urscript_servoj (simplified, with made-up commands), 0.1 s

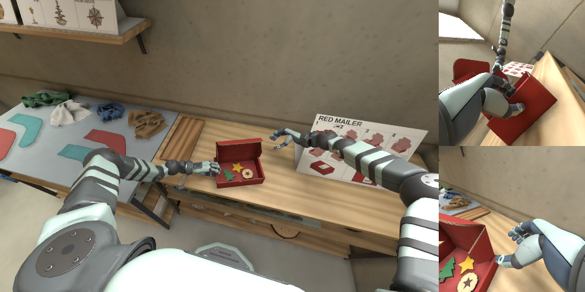R joints 91 34 53 65 -2 -32 -31, 619 -109 957, -26 68 -68, 94 33 -2, 46, tips 13 10 105, 17 69 106, 3 69 105, -11 69 102. L joints 67 44 44 78 -47 -31 -103, 461 122 837, 22 -64 -74, -24 70 -67, 20, tips 12 -23 105, 18 -55 105, 3 -56 105, -11 -55 102. Torso joints 798. Base. Head 14 53. Camera 128 18 1523, 58 15 -80, 25 -97 0
right: servoj([1.5891, 0.5853, 0.9291, 1.1321, -0.0435, -0.5554, -0.5391])
right: rq_move(110)
right: set_thumb([0.013, 0.010, 0.105])
right: set_index([0.017, 0.069, 0.106])
right: set_middle([0.003, 0.069, 0.105])
right: set_ring([-0.011, 0.069, 0.102])
left: servoj([1.1659, 0.7699, 0.7766, 1.3562, -0.8259, -0.5475, -1.8001])
left: rq_move(192)
left: set_thumb([0.012, -0.023, 0.105])
left: set_index([0.018, -0.055, 0.105])
left: set_middle([0.003, -0.056, 0.105])
left: set_ring([-0.011, -0.055, 0.102])
set_torso([0.798])
set_base([0.000, 0.000, 0.0000])
set_head([0.2523, 0.9251])

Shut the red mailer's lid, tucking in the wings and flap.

right: servoj([1.8101, 0.5588, 0.8502, 1.2605, 0.1258, -0.4884, -0.5479])
right: rq_move(47)
right: set_thumb([0.013, -0.002, 0.105])
right: set_index([0.017, 0.080, 0.106])
right: set_middle([0.003, 0.080, 0.105])
right: set_ring([-0.011, 0.080, 0.102])
left: servoj([1.1935, 0.7842, 0.7645, 1.3898, -0.8181, -0.5394, -1.8052])
left: rq_move(181)
left: set_thumb([0.013, -0.021, 0.105])
left: set_index([0.018, -0.056, 0.105])
left: set_middle([0.003, -0.057, 0.105])
left: set_ring([-0.011, -0.056, 0.101])
set_base([0.000, 0.000, 0.0001])
set_head([0.2529, 0.9265])
